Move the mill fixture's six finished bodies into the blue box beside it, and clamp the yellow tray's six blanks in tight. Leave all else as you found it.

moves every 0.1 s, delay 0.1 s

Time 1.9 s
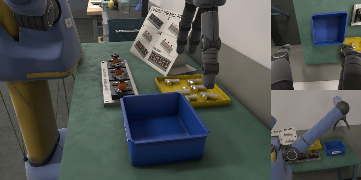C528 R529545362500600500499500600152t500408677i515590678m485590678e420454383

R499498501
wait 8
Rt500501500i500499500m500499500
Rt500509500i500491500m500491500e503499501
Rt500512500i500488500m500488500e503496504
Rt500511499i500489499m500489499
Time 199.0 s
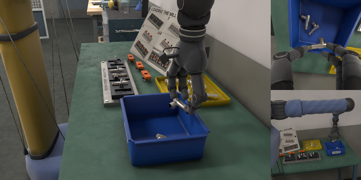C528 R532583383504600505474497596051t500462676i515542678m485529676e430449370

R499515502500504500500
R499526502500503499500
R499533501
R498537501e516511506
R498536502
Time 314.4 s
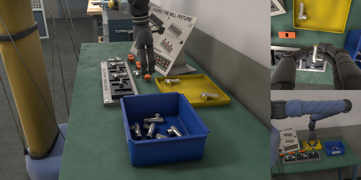C528 R505588450512599502518499402013t500481676i515517678m485516678e438454373

R455501483500502498500
R471506489500501499500
R486512496
R497511500
R500507501
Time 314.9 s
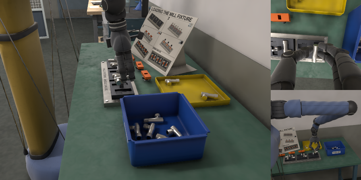C528 R490592443515599502516500401013t500481676i515517678m485516678e418453368

hold
hold
R498497501
hold
hold
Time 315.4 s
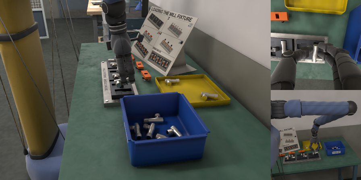C528 R490594443514599502516500401013t500481676i515517678m485516678e418453368

hold
R500499501
R500501501499500500500
R500503501498500499500
R500503501
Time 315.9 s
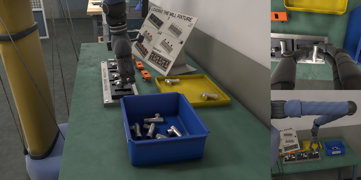C528 R490595443514599501516499401013t500481676i515517678m485516678e419454368

R499503501499499500500
R499504501
R499504501
R499504501
R499503501
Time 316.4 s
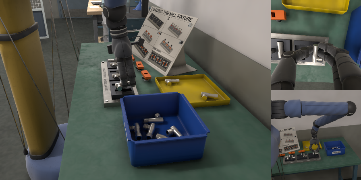C528 R490598443515599500517498401013t500481676i515517678m485516678e421455368

R499503501
R499503501
R499503501
R499503501
R498504501
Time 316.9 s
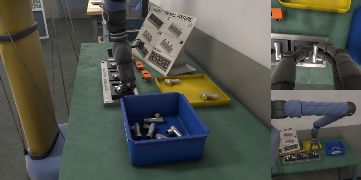C528 R490600443515599500517498401013t500481676i515517678m485516678e423456369

R498503501
R499498501
hold
hold
hold
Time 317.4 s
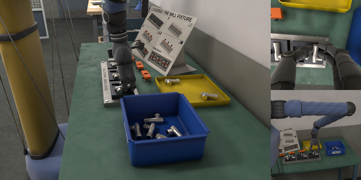C528 R491601443515599500517497401013t500481676i515517678m485516677e423456369

hold
hold
R497498501
R496498501
hold
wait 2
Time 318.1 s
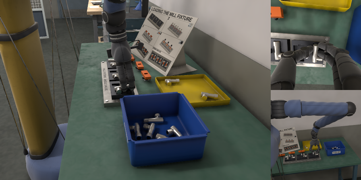C528 R490601443515599500517498401013t500481676i515517678m485516677e422456369

Rt500512496i500490496m500491497
Rt500499500i500499500m500499500
Rt500499500i500501500m500501500
R499497501t500498500i500503500m500503500
R499491501t500497500i500504500m500504500
R500483501i500504500m500504500
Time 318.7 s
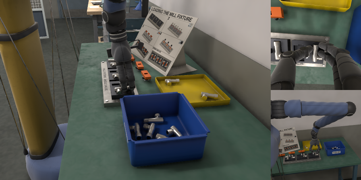C528 R490600443515599500517498401018t500478677i515519678m485519678e422456369

R505480501i500504500m500504500
R514483501
R531491501500500502500t500499500m500502500
R545500501500500503500
R554504502499500503500e547503514
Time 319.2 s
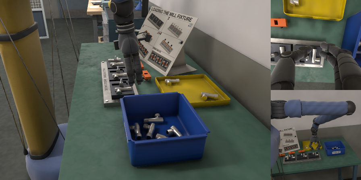C528 R499594443514599501517498401026t500475677i515524678m485523678e424455369

R555504502499500503500
R555503502499499502500
R553503501500499502500
R553503501500500502500e543503521
R555503501499500502500
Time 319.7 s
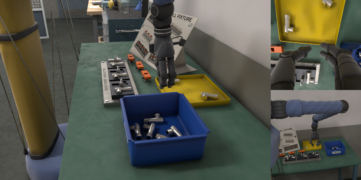C528 R528597443508600501518499402026t500475677i515524678m485524678e448457378

R556503502499500502500
R555504502499500502500
R555504501499500502500
R553504501499500502500
R550503501499500502500
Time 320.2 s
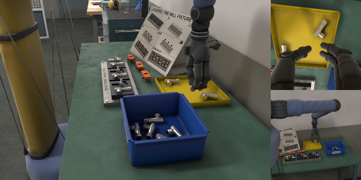C528 R558600443503600500518500402026t500475677i515524678m485524678e472460392

R546502501e537505533
R535501501499499501500
R523500501
R512499501
R507499501
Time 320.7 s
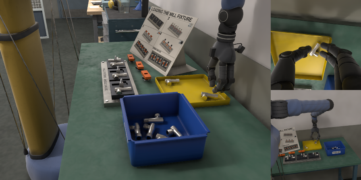C528 R577602442499600500518500402026t500475677i515524678m485524678e488462407

hold
hold
hold
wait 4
R498497500
hold
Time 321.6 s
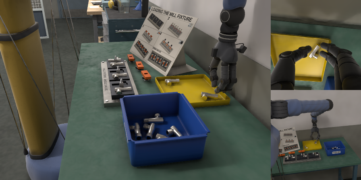C528 R579602443500600499519499402026t500475677i515524678m485524678e489462408

hold
hold
R499500501
R498502502
R497503502
R498503501501500500500
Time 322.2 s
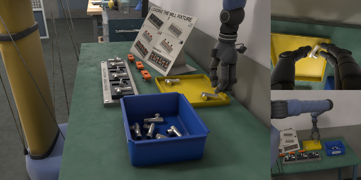C528 R578602443500600499519499402026t500475677i515524678m485524678e489462408

R498504501
R499504501500500500500
R499504501
R499503501
R499503501
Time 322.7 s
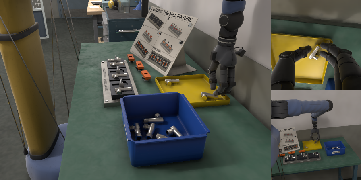C528 R578605443500600500519500402026t500475677i515524678m485524678e490464408

R499503501
R499504501
R499504501
R499503501
hold
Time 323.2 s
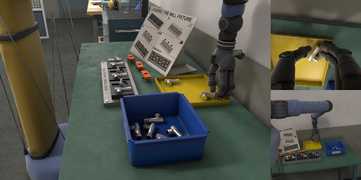C528 R578608443500600500519500402026t500475677i515524678m485524678e490466409

hold
hold
R498498506
R497498510
R497498512
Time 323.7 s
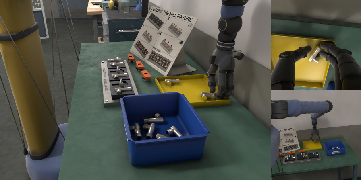C528 R578609444500600500519500402027t500475677i515524678m485524678e490466409

R497497511
R497491508
R498484503500501500500
R496481498500508500500
R494484496500515500500
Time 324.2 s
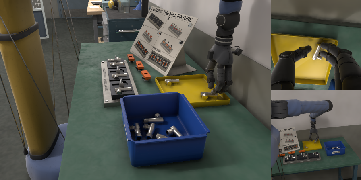C528 R577605447500600500517500401027t500475677i515524678m485524678e490465409

R493490495500517500500
R495495497500515500500
R496498499500510501500
R497499500500506501500
hold
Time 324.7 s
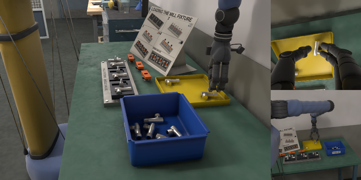C528 R575602445500600500492500400027t500475677i515524678m485524678e487464406

hold
hold
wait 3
R501499500
R502500499500501499500
R502501499
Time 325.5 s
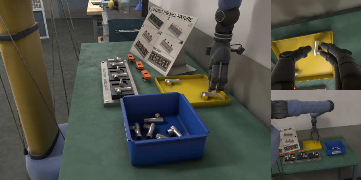C528 R575602445500600500491500400027t500475677i515524678m485524678e487464406

R502502499500501500500
R501503500500501500500
R500503501
R499503501
R499503501
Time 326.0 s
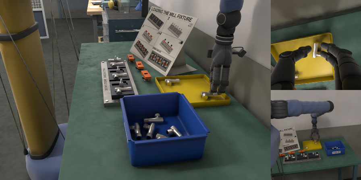C528 R576604444500600500489500401027t500475677i515524678m485524678e487466406

R499503501
R500503502
R499503502
R499504501
R499504500
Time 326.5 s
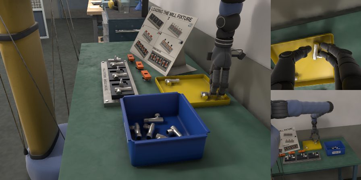C528 R576607444500600500489500401027t500475677i515524678m485524678e488467407

R499504501
R498503501
R498503501
R499503500
R499504501
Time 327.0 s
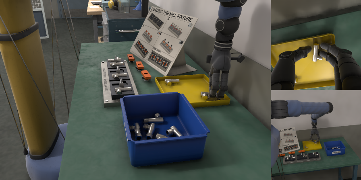C528 R576610444500600500489500401027t500475677i515524678m485524678e488469408

R499498501
hold
hold
hold
hold
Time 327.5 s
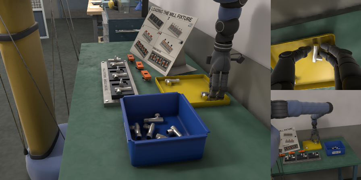C528 R576610444500600500489500401027t500475677i515524678m485524678e488469408

hold
Rt500502500i500499500m500499500
Rt500505500i500495500m500495500
Rt500505500
Rt500505500i500495500m500495500
Rt500501500i500495500m500495500
Ri500499500m500495500
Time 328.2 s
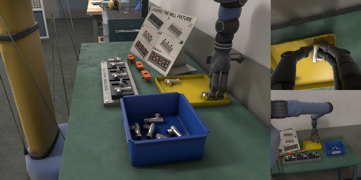C528 R576610444500600500489500401017t500479677i515519678m485519678e488469408

Rt500506498i500497499m500497499
Rt500516494i500490496m500492496
Rt500524489i500484493m500485493
Rt500524489i500482493m500483493
R499496501t500524489i500482493
R499488501m500483493
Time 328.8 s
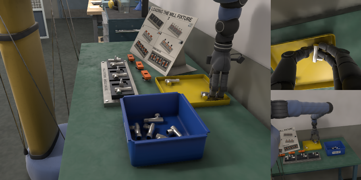C528 R576610444500600500489500401013t500481676i515518678m485517677e488469408

R498480501500501500500
R492474504500506500500
R483474508499512500500
R469478514499523499500
R458483518499533499500
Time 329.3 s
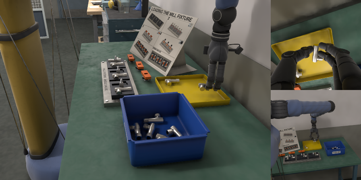C528 R572600446501600499477500403013t500482676i515518678m485517678e485465404

R451487520500538499500
R452487521500538499500
R452487521499537499500e482503487
R454487521499537500500e486501490
R454488521499537500500e489500492
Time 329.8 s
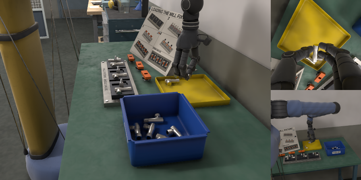C528 R547594456504600496421501439013t500482676i515518678m485517678e471466393

R454488521499536501500
R454488520498536501500
R453491520498537501500
R453493521498537501500
R454495521499537502500
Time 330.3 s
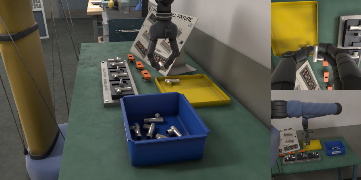C528 R523589466501600492400502502013t500482676i515518678m485517678e466467389

R453498521499537502500e501504502
R453499521498537502500e506496503
R453499521498537502500e508492504
R453499522499538503500e508490504
R451499522499539503500e503495500
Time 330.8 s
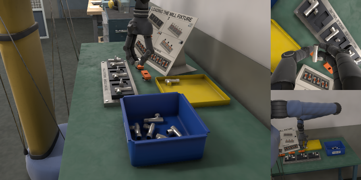C528 R499588477494599491423502564013t500482676i515518678m485517678e468467391

R450499521499540503500e499500499
R451499520500539503500e500492499
R456501519500535503500e505487502
R472507513500523502500e503493501
R487513507500511502500e499503499
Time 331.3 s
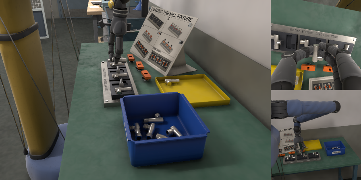C528 R475589487487599496479501598013t500482676i515518678m485517678e471463392

R496512502e496506498
R498507501e495504496
Re495501496
hold
hold
